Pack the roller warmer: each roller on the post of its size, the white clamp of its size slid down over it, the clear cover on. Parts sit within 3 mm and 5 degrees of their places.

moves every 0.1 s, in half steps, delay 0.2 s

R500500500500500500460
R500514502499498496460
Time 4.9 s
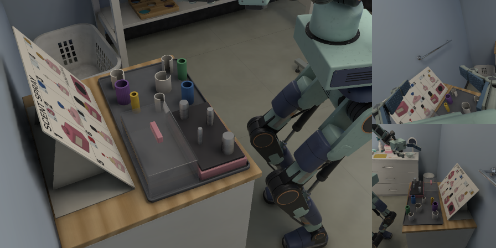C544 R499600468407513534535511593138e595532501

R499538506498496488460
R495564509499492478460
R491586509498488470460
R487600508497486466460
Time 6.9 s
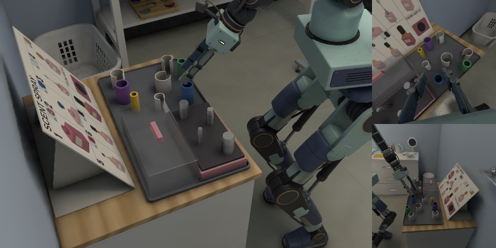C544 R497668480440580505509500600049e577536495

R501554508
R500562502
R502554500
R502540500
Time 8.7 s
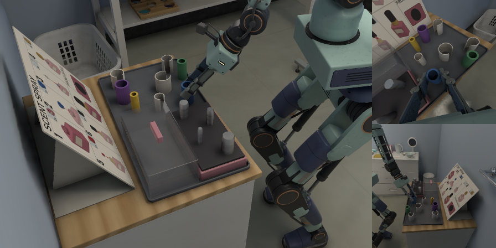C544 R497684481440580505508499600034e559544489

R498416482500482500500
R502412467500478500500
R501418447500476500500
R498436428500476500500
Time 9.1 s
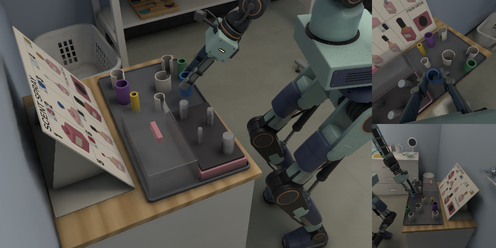C544 R496672479440580501500499600034e573537495

R496458412500476500500
R495484418500480500500
R498510444500486500500
R498516472500492500500
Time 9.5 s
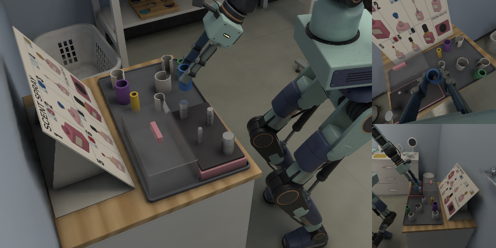C544 R496658465441580490483500599034e584534499

R501508490
hold
hold
hold
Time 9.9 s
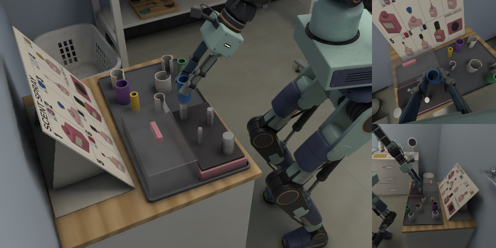C544 R495660457442580486476500597034e581535495

hold
R496504499498500500500
R494510497
R495514497
R498516498
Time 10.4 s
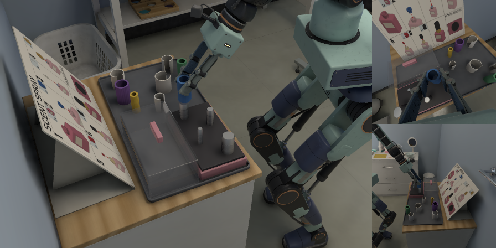C544 R495660457442580486476500597034e581535495

R500520500
R500526502e480508487
R500532500
R500536500500500500500
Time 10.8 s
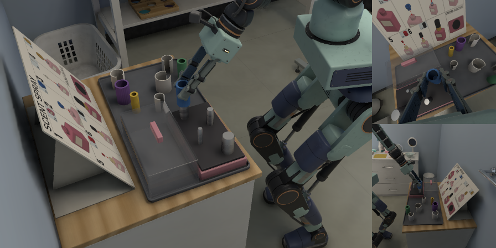C544 R495664456442580485476500597034e577536493

R500538500500500500504
R500534500
R500526500
R500516500
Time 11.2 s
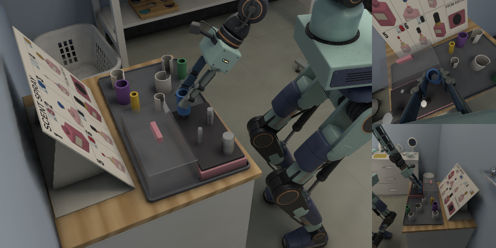C544 R495671456442580486476500597034e570539491

R500508500
hold
hold
R500500500500500500510
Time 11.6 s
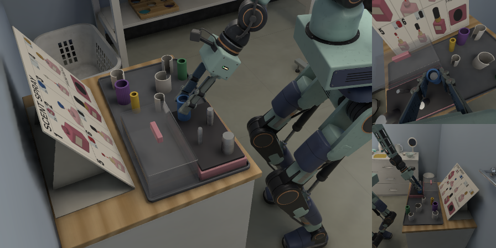C544 R495675456442580485476500597034e566541490

R500500500500500500509
hold
hold
R498488500
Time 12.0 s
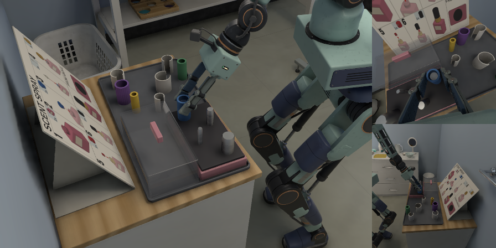C544 R495675456442580485476501597044e566541490

R498468500
R498448502
R496438503
R494434503
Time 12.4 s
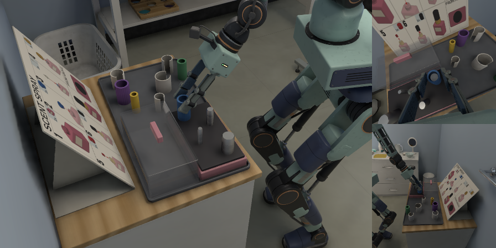C544 R494672456442580485476501597043e569539491

R473444512500500502500
R443458524
R420480537e482506486
R415496540502498500500e469516466
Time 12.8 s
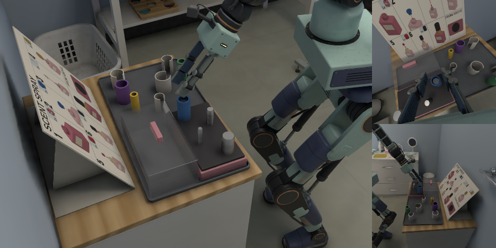C544 R492659457441580485476501597043e581535494

R416510538500496502500e457524449
R418520537e448530446
R424536533501498504500e440540442
R436556531e435552434
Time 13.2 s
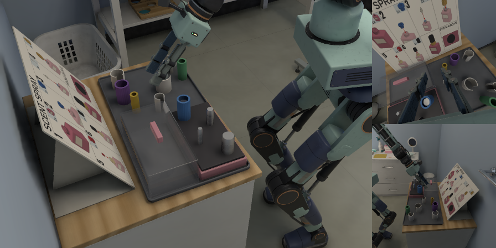C544 R474658465442580484475501597043e574538488

R456562520
R479560509
R494540503500500502500
hold
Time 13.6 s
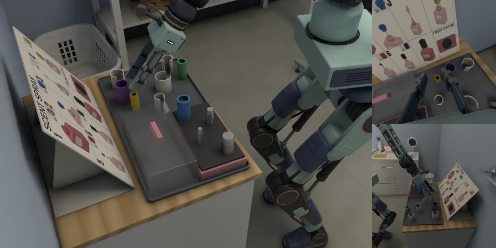C544 R461668472441579484474501597043e561548475

hold
hold
R500528500500500500493
R500552500
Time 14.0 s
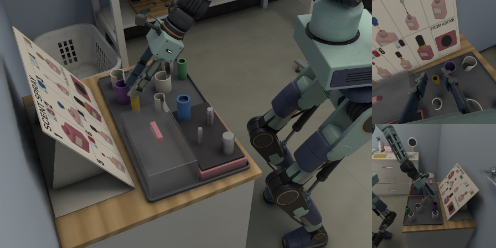C544 R460673472440578484474500597043e558553470

R500552498
R500536500
R500518502
hold
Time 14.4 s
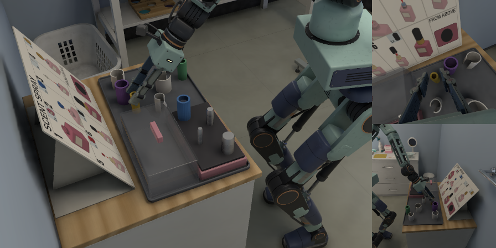C544 R460681472440578484474500597036e554559464

hold
R502500500500500500480
hold
hold
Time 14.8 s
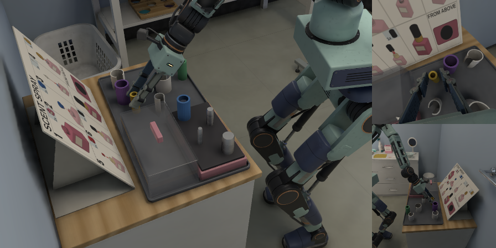C544 R460684472440578484474500597036e553561462

hold
hold
hold
R500496500500500500493
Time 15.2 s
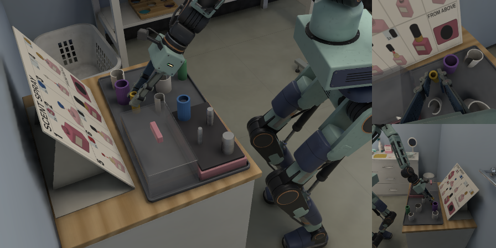C544 R460684472440578484474500597022e553561462

R498478500
R500454498
R509430491500498500500
R522416481500494500500
R540424466500492500500
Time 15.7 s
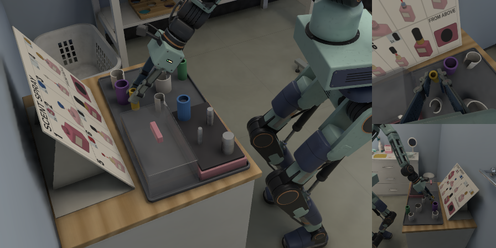C544 R460679472440578484474500597022e555557465

R556442454500492500500
R567462440500492500500
R572478438500492498500
R574490435500492498500
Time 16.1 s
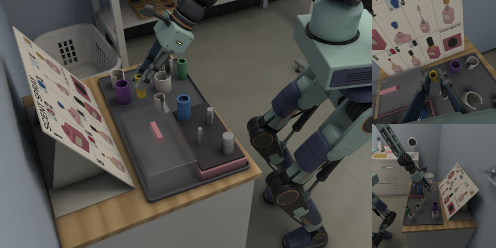C544 R468663465440578480469500595022e568544478

R574496435500492500500
R576500433500492500500
R576500433500492500500
R574500435500492500500
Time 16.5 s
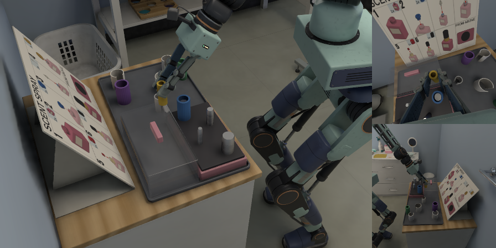C544 R484660451442578477464500593022e581539478

R574502437500492500500
R558502450
R542500464
R520500481500498498500
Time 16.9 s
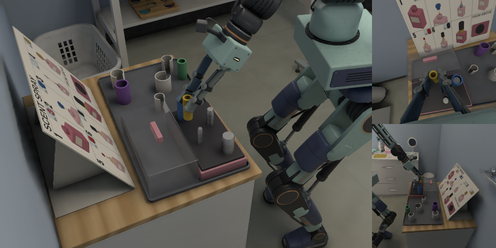C544 R500660437443578474458500591022e594539474

hold
hold
R500500500
hold
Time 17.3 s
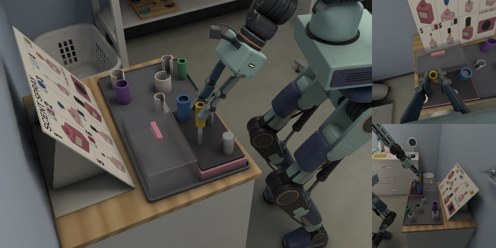C544 R505660433444578474457500590022e598540473

R499506496
R499510494
R499514494500500502500
R500516498
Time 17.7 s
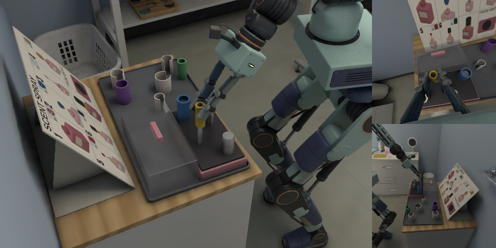C544 R505661432444578473457500590022e598540473

R500520500
R500526500
R500532500
R500536500
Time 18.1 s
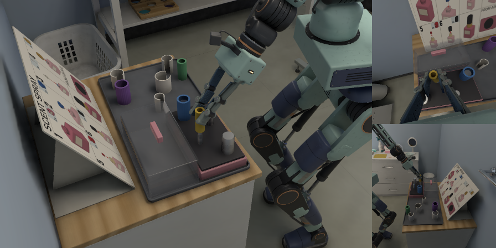C544 R505664432443578473457500590022e599543467

R500536500
R500534500
R500526500
R500516500
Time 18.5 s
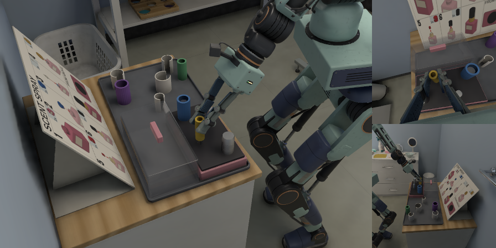C544 R505671432443578473457500590022e599549457

R500508500
hold
hold
R500502500502500500532
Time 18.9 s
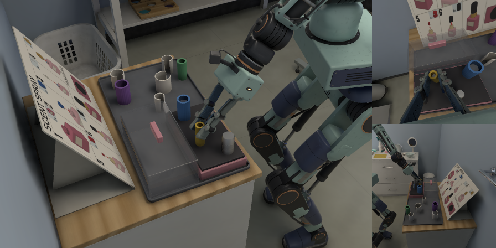C544 R505675432443578473457500590022e599552452

hold
hold
hold
hold
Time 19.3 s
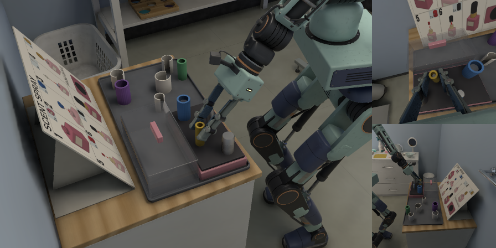C544 R505676432443578474457499590036e599553452

hold
R500486500
R500460500498500500500
R491438509
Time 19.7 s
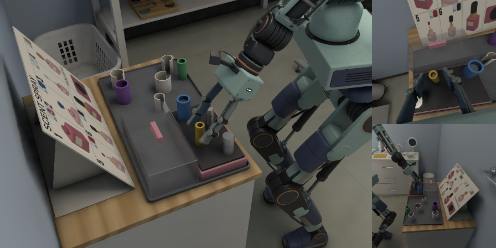C544 R505675432443578474457499590054e599553452

R477428523
R453440543
R434468561
R423492571500502500500
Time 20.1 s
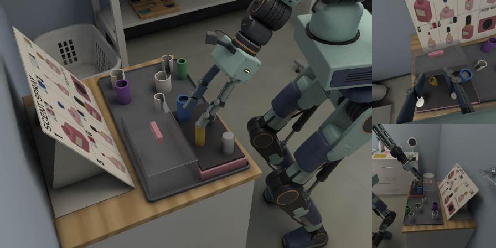C544 R501662435443578473457500590054e597543467

R421498573
R421498575
R421500575
R421500575500502500500
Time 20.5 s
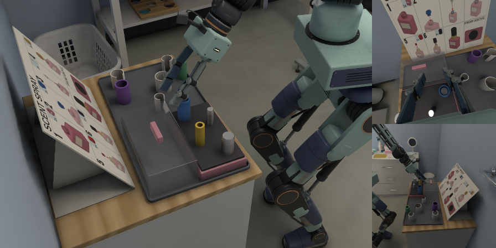C544 R485660450443578474458500591054e584539478

R421500575
R421502575
R421504575500502500500
R425518571
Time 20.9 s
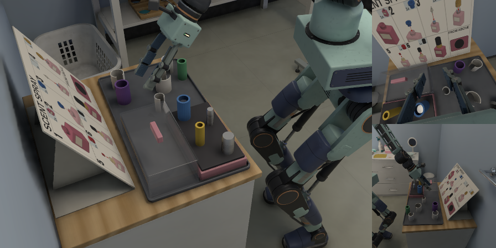C544 R468660466443578474458500591054e571542481

R431538568500502500500
R446552550
R468558529e443546482
R487544512
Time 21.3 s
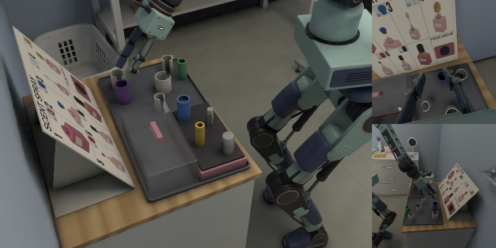C544 R453666481444578474459501591054e555549480

R496522503
hold
hold
hold
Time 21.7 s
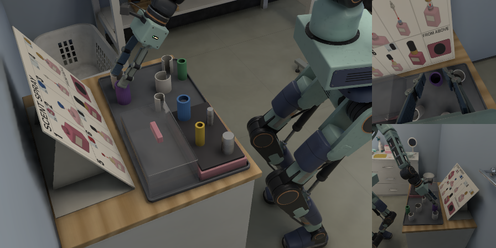C544 R450673484443578474459500591054e546556477

hold
R500526500
R500550500
R498552500
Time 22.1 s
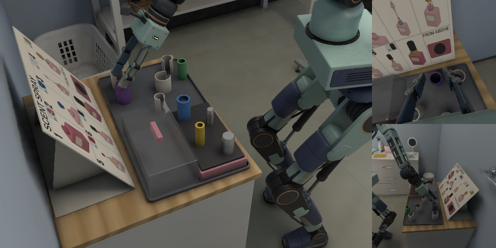C544 R450674484443578474459500591054e547556477

R500536500
R500518502
R500506502
hold
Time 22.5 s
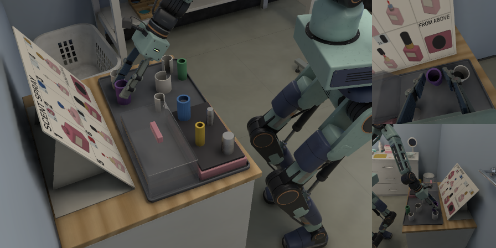C544 R450683484443578474459500591054e541563475

hold
R500500500500500500480
hold
hold
hold
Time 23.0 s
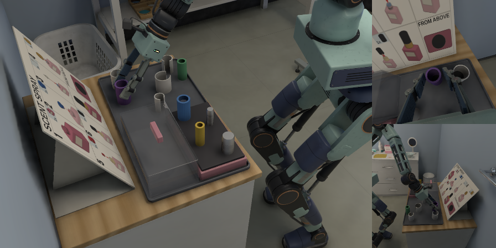C544 R450683484443578474459500591054e541563475

hold
hold
R502486498500500500493
R504462497500496500500
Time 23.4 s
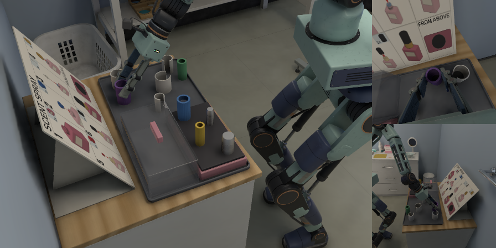C544 R450684484443578474459500591040e541563475

R513436490502492500500
R526416480500490500500
R546414464500486500500e573438520
R562428451500484500500
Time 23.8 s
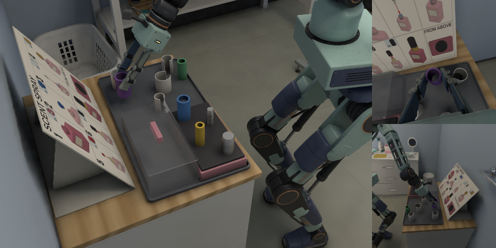C544 R452674482444578473456500590040e545558477

R573448440500484498500
R578464435500484498500
R584476432500482500500
R586486432500480500500
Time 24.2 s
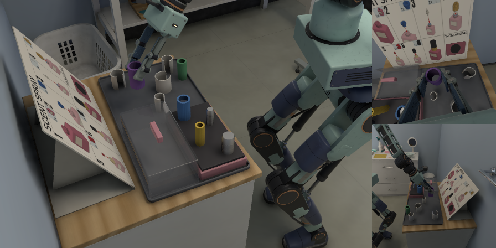C544 R465660471447578467446500584040e562545482

R585494430500480498500
R585500430500482498500
R587502430498482498500
R588500432500482500500
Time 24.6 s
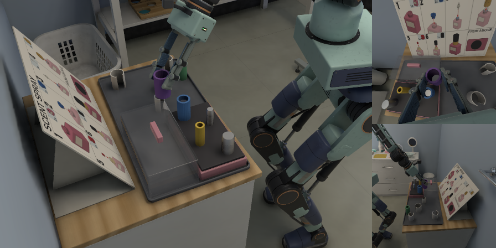C544 R484657456452578460435499576040e575538488

R588500432500482500500
R585502430500482498500
R585502430500484498500
R586500432500486498500
